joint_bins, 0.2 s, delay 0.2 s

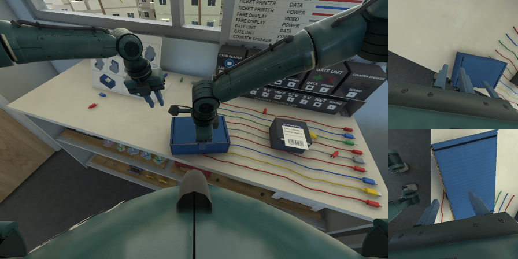R joints 109 11 -126 104 89 -55 -1, 436 -25 851, 20 0 -98, 98 4 20, 70. L joints 105 33 -113 89 104 -65 53, 533 135 920, 11 -15 -98, 2 -99 16, 26. Torso joints 356. Base. Head 0 50. Camera 106 0 1280, 64 0 -77, 0 -100 0

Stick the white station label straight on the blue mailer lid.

128 128 128 128 128 128 128 162 128 128 128 128 128 128 128 61 142 128 128 128 128 128
